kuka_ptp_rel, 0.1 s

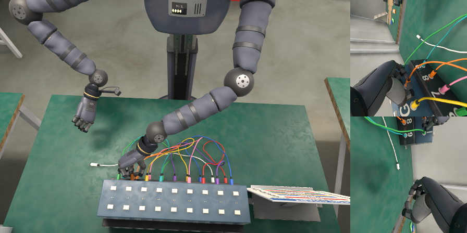R joints 32 74 -94 117 -22 -70 68, 367 -432 908, 17 -67 -72, 97 24 0, 10, tips 18 30 106, 18 64 107, 6 44 74, -10 40 66, -21 39 60. L joints 56 -6 -91 55 33 -29 -23, 591 -183 925, 64 5 -77, 2 100 8, 2, tips 19 -35 106, 18 -59 107, 6 -45 62, -11 -44 56, -22 -42 51. Torso joints 869. Base. Camera 791 -36 1760, -49 1 -87, -2 100 2

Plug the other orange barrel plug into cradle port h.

R: PTP_REL {A1 0.03, A2 -0.02, A3 0.01, A4 -0.08, A5 0.05, A6 0.09, A7 -0.02}
R: GRIP(9.6)
L: PTP_REL {A1 0.01, A2 -0.01, A3 -0.04, A4 -0.05, A5 -0.12, A6 0.09, A7 0.01}
L: GRIP(0.0)
